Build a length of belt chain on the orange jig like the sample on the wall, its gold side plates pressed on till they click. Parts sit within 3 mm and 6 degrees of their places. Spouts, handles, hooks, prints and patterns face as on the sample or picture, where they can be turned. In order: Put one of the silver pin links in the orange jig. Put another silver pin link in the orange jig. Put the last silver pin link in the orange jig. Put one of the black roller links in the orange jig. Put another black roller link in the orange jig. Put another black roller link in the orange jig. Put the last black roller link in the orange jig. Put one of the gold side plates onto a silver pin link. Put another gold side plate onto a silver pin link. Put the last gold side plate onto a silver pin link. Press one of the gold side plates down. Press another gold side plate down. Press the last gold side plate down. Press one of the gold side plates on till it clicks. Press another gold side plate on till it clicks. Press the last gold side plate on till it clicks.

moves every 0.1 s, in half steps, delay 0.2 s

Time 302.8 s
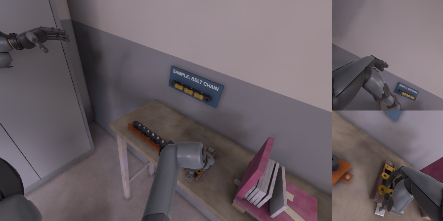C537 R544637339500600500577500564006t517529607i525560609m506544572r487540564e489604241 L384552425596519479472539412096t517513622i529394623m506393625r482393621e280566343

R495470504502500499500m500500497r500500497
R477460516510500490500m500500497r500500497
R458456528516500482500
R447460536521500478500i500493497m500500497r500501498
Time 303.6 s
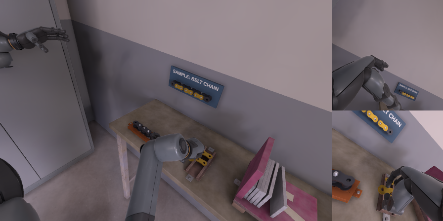C537 R534625347517597516575477562006t517529608i525559609m506544565r487541558e484609240 L384552425596519478472539412096t517513622i529394623m506393625r482393621e280566343

R444492549492498509500
R447502552482500519500
R448510551477500526500
R450514549475500527500
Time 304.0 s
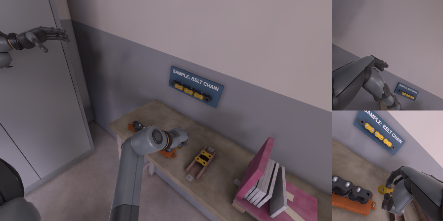C537 R521622357523595522573469560007t517529608i525559609m506545563r487542557e482613246 L384551424596519479472539412096t517513622i529394623m506393625r482393621e280566343

R452516545477500526500
R465518530484500518500
R481520515492500509500e503498523
R494514505
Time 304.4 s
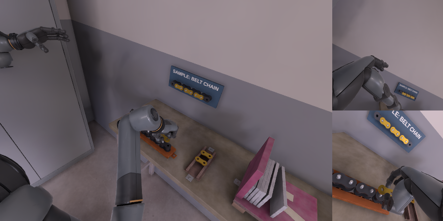C537 R509625367504600505577494563007t517529608i525559609m506545563r487542557e486615266 L384552425596519479473539412096t517513622i529394623m506393625r482393621e280566343

hold
hold
hold
R500506500496500501500
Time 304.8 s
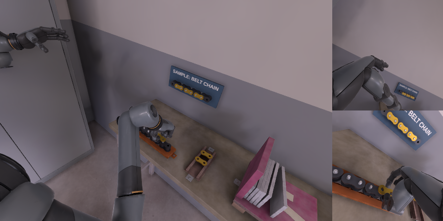C537 R507628369500600501578499563007t517529608i525559609m506545563r487542557e487615269 L384552425596519479472539412096t517513622i529394623m506393625r482393621e280566343

R501512502493502501500
R501514502494502499500
R500512500
hold
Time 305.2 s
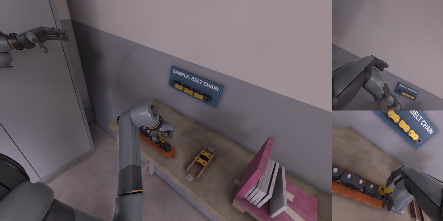C537 R507630369500600498578501562007t517529608i525559609m506545563r487542557e487614270 L384552425596519479472539412096t517513622i529394623m506393625r482393621e280566343

hold
hold
R500502500t501504498i500497498
Rt501500500i500499500
Rt500499500i500501500
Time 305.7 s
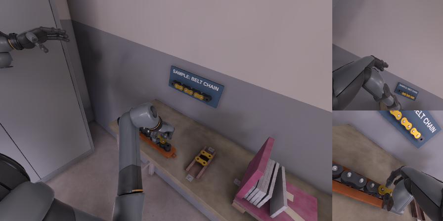C537 R507631369500600497578502562007t517529608i525559609m506545563r487542557e487615270 L384552425596519478472539412096t517513622i529394623m506393625r482393621e280566343

R500500500t500498500i500502500
Rt499497500i500503500
Rt500496500i501507500m500499505r500499504
Rt500498500m500500506r500499505
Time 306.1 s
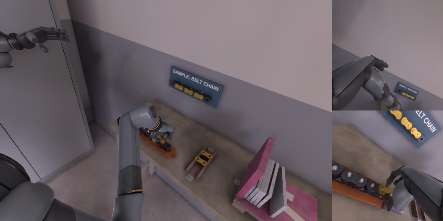C537 R507631369500600497578502562008t518528608i525560609m506545563r487542557e487615270 L384552425596519478472539412096t517513622i529394623m506393625r482393621e280566343

R502498499t500500499m500500506r500499505
R502484499t500500499i500502500m500500506r500499505
R503472498502500499500m500499505r500499504
R517468489508500494500r500500503
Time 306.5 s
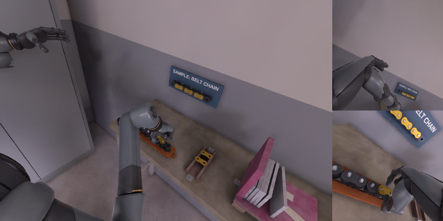C537 R507631369500600497578502562014t517525608i526567609m506545569r487541562e487615270 L384552425596519479472539412096t517513622i529394623m506393625r482393621e280566343

R534472481515500486500m500500502
R548480470520498480500r500500501
R555488467524498476500
R557494466526498475500
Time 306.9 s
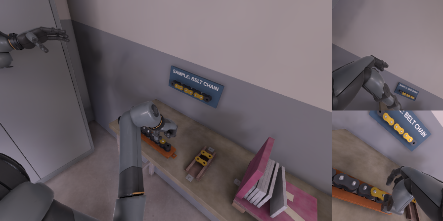C537 R511625367505600503578494562014t517525607i526567609m506544574r487540566e487614267 L384552425596519478472539412096t517513622i529394623m506393625r482393621e280566343

R557498466524498476500
R560502466518498481500
R564508465510498490500e495486451
R576514464497498500500e518472468
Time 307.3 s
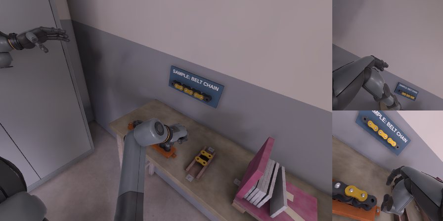C537 R524623361523595521573469560014t517525607i526568609m506544575r487540567e484613250 L384552425596519478472539412096t517513622i529394623m506393625r482393621e280566343

R586520461485498510500
R583522463481498512500
R571524470483498511500
R545524480489500509500
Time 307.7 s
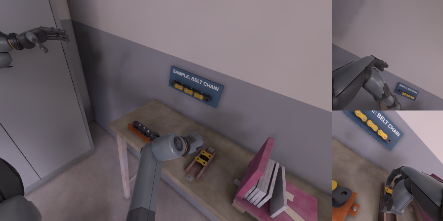C537 R540626353524595521572469562014t517525607i526567609m506544575r487540567e487607242 L384552425596519478472539412096t517513622i529394623m506393625r482393621e280566343

R521522488495500504500
R506514495
hold
hold
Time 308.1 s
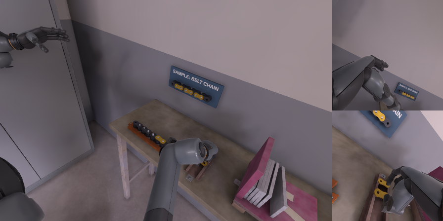C537 R551631348517598513573479565014t517525607i526568609m506544575r487540567e491603243 L384552425596519479472539412096t517513622i529394623m506393625r482393621e280566343

R502506503493500508500
R504512505488500517500
R506514508486500521500
R503516508484498522500
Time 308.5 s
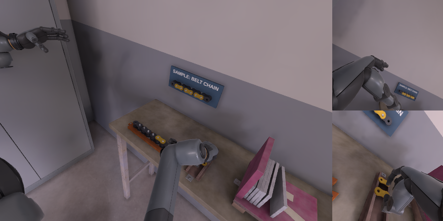C537 R551632348515598510573482565014t517525607i526567609m506544575r487540567e492603243 L384552425596519479472539412096t517513622i529394623m506393625r482393621e280566343

R502516506491498515500
R501514502497500505500t500502501i500497500
R499510498t500504501i500495500
R500504500i500495500
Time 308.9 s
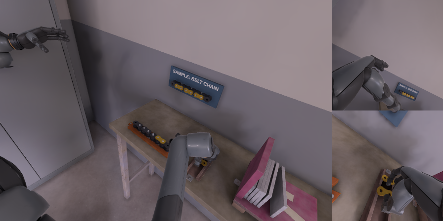C537 R552636349501600501574499567014t517525607i526567609m506544575r487540567e497600249 L384552425596519479473539412096t517513622i529394623m506393625r482393621e280566343

R500502500t500503500i500495500
Rt500497500i500495500
Ri500495500
Rt500499499i500499499
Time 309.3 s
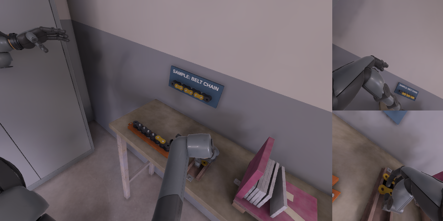C537 R552637349500600500574499567007t518529608i525562609m506544575r487540567e497600250 L384552425596519479472539412096t517513622i529394623m506393625r482393621e280566343

Rt500503499i500498498m500500499r500500499
Rt500505499m500500497r500500497
Ri500497499
Rm500500497r500500497
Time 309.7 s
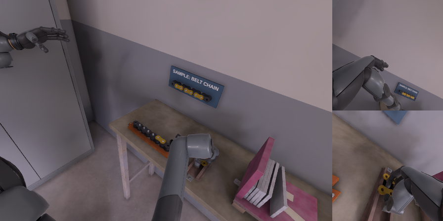C537 R552638349500600500574499567008t517527607i525559608m506544575r487540566e497600250 L384552425596519479472539412096t517513622i529394623m506393625r482393621e280566343

Rt501503499i500496498m500500497r500500497
Rt501504499i500495498m500500497
R500502500t501505498i500494497m500500497r500501498
R500504500
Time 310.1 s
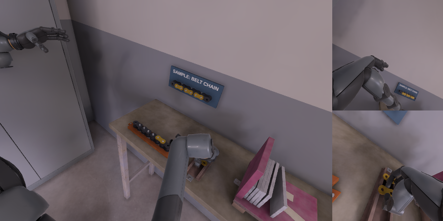C537 R552637349500600500574499567006t517529608i525559609m506544571r487540562e497600250 L384552425596519478472539412096t517513622i529394623m506393625r482393621e280566343

Rt501506498i500493497m500500497r500501498
hold
Rm500500497r500501497
hold
R500496500
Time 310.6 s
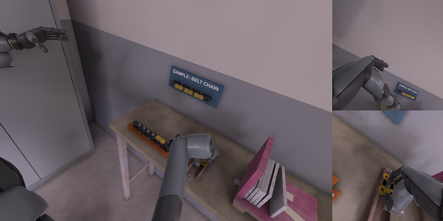C537 R552637349501600501574499567006t517529608i525559609m506544566r487541559e497600250 L384552425596519479472539412096t517513622i529394623m506393625r482393621e280566343

R500484500
R488468507505500496500
R465456517513500490500m500501499r500501499e493502488
R444454526518502484500e482514484
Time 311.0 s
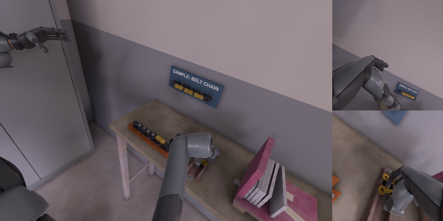C537 R552636349500600500574500567006t517529608i525559609m506544564r487542557e497600250 L384552425596519478472539412096t517513622i529394623m506393625r482393621e280566343

R429458533522502480500e472526487
R420464537524502479500e465534491
R420470537524502479500e463538498
R421476539521502481500e467536510
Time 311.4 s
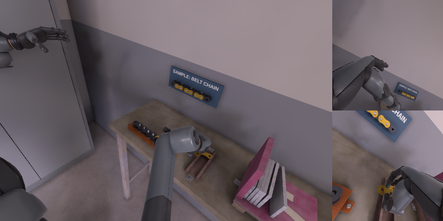C537 R541627355512598513574483565007t517529608i525559609m506545563r486543556e494603247 L384552425596519478472539412096t517513622i529394623m506393625r482393621e280566343

R422482540514502489500e477530523
R422490543503502500500e492522545
R426500545487502513500e507516571
R429508545476502521500e513512589
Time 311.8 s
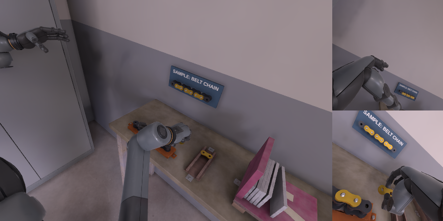C537 R524621363525593527572464559007t517529608i525559609m506545563r486543556e487610249 L384552425596519478472539412096t517513622i529394623m506393625r482393621e280566343

R426514545474502525500e507510593
R428514544476502524500
R434516539478502520500
R449518529482500516500
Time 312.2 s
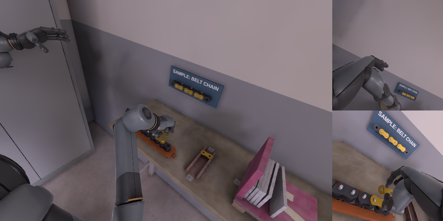C537 R507622373513598514577482562007t517529608i525559609m506545563r486543556e488613267 L384552425596519479473539412096t517513622i529394623m506393625r482393621e280566343

R472520517490500510500
R489518506
hold
hold
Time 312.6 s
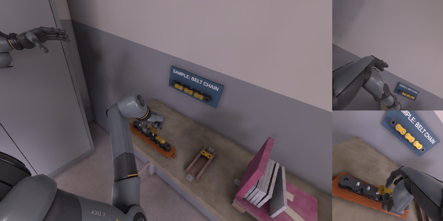C537 R496627379501600500578499562007t517529608i525559609m506545563r486543556e486615280 L384552425596519479473539412096t517513622i529394623m506393625r482393621e280566343

hold
hold
hold
R500506500494498499500
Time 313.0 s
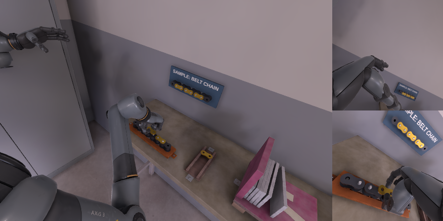C537 R495628379501600501578499562007t517529608i525559609m506545563r486543556e485615280 L384552425596519479472539412096t517513622i529394623m506393625r482393621e280566343

R498514501492498499500
R498516501
R500514500
hold
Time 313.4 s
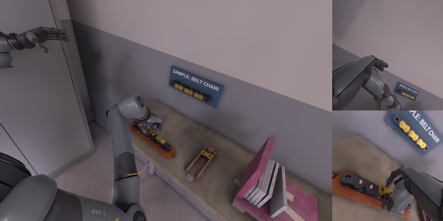C537 R495630379501600497578501563007t517529608i525559609m506545563r486543556e485615281 L384552425596519479472539412096t517513622i529394623m506393625r482393621e280566343

hold
R500500500
hold
Rt501505498i500495497
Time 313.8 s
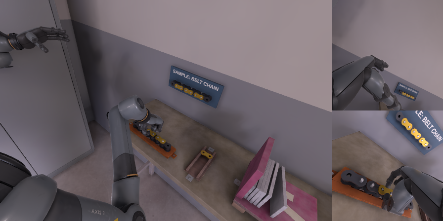C537 R495631379501600497578501563007t517529608i525559609m506545563r486543556e485615281 L384552425596519478472539412096t517513622i529394623m506393625r482393621e280566343

R500502500t500502499i500498499
Rt500499500i500501500
Rt500498500i500502500
Rt500497500i500502500
Rt500496500i501507500m500499503r500499502
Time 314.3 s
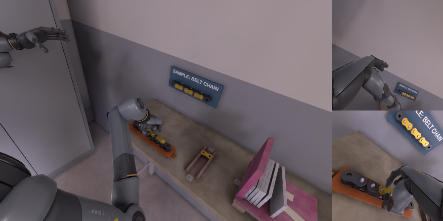C537 R495631379501600497578501563007t517528608i525559609m506545563r486543556e485615281 L384552425596519479472539412096t517513622i529394623m506393625r482393621e280566343

Ri501507500m500499507r500499505
Rt500499500m500498507r500499505
R500498500m500500506r500499505
R500486500m500500505r500499505
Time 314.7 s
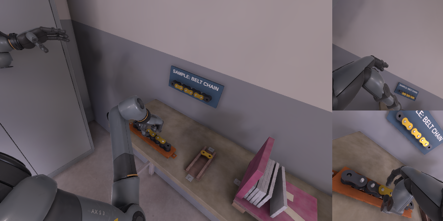C537 R495632379501600497578501563014t517524608i526566609m506544568r487542560e485615281 L384552425596519479472539412096t517513622i529394623m506393625r482393621e280566343

R503472498r500499504
R524466489506498495500r500499503
R548468480515498486500
R566478471521498481500e521488430
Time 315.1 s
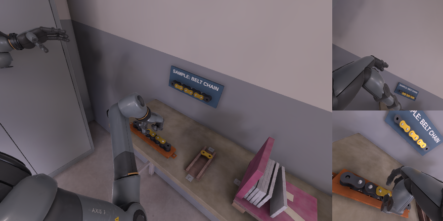C537 R496628379501600498578500563014t517524608i526567609m506543574r487541565e486615281 L384552425596519479472539412096t517513622i529394623m506393625r482393621e280566343

R578486467525498480500
R581490467527498479500
R581494467527498479500
R581498467524498482500
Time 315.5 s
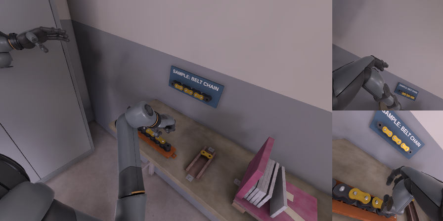C537 R512623373515598514575479563015t517524608i526567609m506543574r487540566e489612268 L384552425596519478472539412096t517513622i529394623m506393625r482393621e280566343

R583504466518498484500e495486435
R587510468503498495500
R595514469490498503500
R596520470483498508500
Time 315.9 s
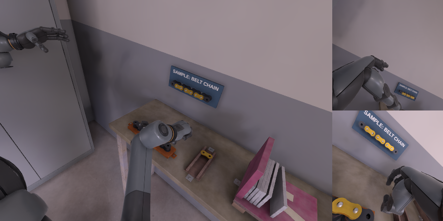C537 R530623367526592528570461560015t517524608i526567609m506543574r487540566e488610252 L384552425596519478472539412096t517513622i529394623m506393625r482393621e280566343

R593522470483498511500
R583520473485500510500e534462504
R571520477487500505500
R546522484491500505500
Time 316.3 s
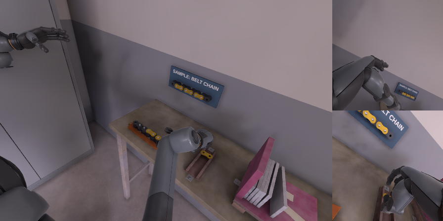C537 R551627360520596518571473565015t517525608i526567609m506543574r487540566e495603250 L384552425596519479472539412096t517513622i529394623m506393625r482393621e280566343

R521522491
R506514498
R500504500499500498500
hold
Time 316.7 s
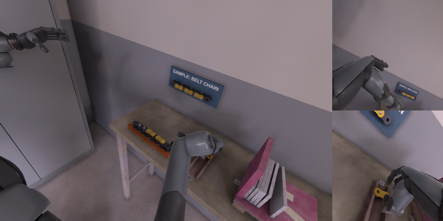C537 R559632357517598513572479566015t517524608i526567609m506543574r487540566e499598251 L384552425596519479472539412096t517513622i529394623m506393625r482393621e280566343

hold
R501506502495500509500
R504510505488498517500
R505514506486498521500
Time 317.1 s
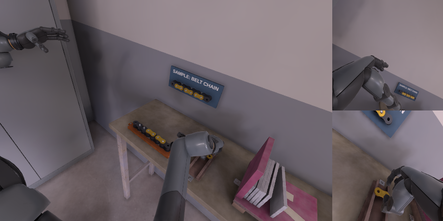C537 R559632357516598512572480567015t517524608i526567609m506543574r487540566e499599251 L384552425596519479472539412096t517513622i529394623m506393625r482393621e280566343

R505516506486500521500
R502516503490500513500
R501516502495500507500t500503500i500497500
R500510500t500505500i499494500
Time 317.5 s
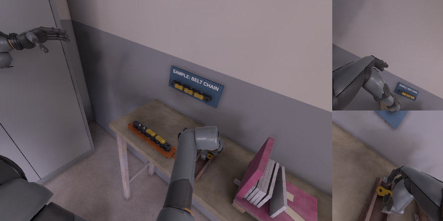C537 R560636358502600502573498568015t517525608i526567609m506543574r487540566e503595257 L384552425596519479472539412096t517513622i529394623m506393625r482393621e280566343

R500504500
R500502500t500503500i499494500
Ri499494500
Rt500497499i500499499
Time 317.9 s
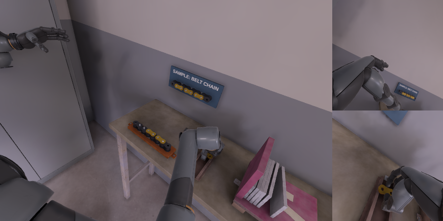C537 R560638358500600500573500568007t517529608i525561609m506543574r487540566e503595259 L384552425596519479472539412096t517513622i529394623m506393625r482393621e280566343

Rt500500499i500498498
Rt501503498i500497497m500500498r500500498
Rt501503499m500500497r500500497
Ri500496498m500500497
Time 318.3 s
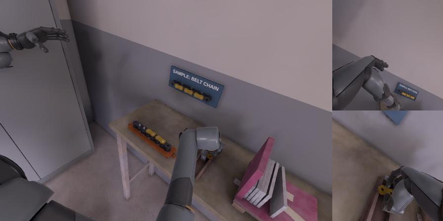C537 R560638358500600500573500568007t517528607i525559609m506543574r487540566e503595259 L384552425596519479472539412096t517513622i529394623m506393625r482393621e280566343

Rt500502499m500500497r500500497
R500498500m500500497
R500486500r500501498
R494472502502500499500
